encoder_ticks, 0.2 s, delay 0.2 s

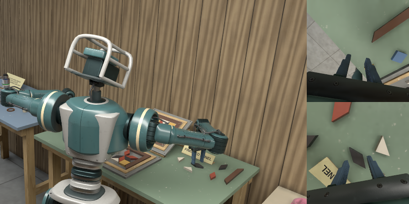R joints 67 63 -76 89 -100 83 -25, 472 -386 33, 0 0 -100, -77 64 0, 47. L joints 80 76 -85 118 -94 87 -118, 378 341 97, 0 0 -100, 35 -94 0, 36. Torso joints 423. Base. Camera -1246 -629 923, 91 27 -32, 31 -95 8
2806,2766,1185,3066,908,2995,1768,47,2958,2916,1077,3392,974,3034,707,36,423,0,0,2048

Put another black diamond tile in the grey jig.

2791,2761,1180,3055,901,2975,1758,25,2958,2916,1077,3392,974,3034,707,36,423,0,0,2048
